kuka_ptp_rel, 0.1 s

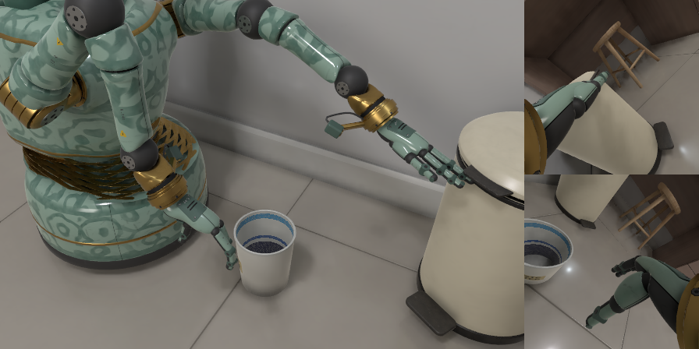R joints 141 -4 1 138 0 34 5, 364 -165 223, 0 0 -100, 100 0 0, 81, tips 13 -10 103, 18 89 104, 3 90 105. L joints 109 -10 4 41 -1 -12 5, 637 60 306, 31 -11 -94, -94 11 -32, 24, tips 47 -87 62, 22 -118 85, 3 -129 86. Torso joints 9. Camera 710 -597 839, -37 67 -64, 88 48 0

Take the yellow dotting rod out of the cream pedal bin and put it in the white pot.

L: PTP_REL {A1 0.07, A2 0.51, A3 -0.26, A4 -0.72, A5 -0.08, A6 0.26, A7 -0.12}
L: GRIP(24.0)
L: SET_middle({middle_x 1.0, middle_y 1.4, middle_z 1.3})
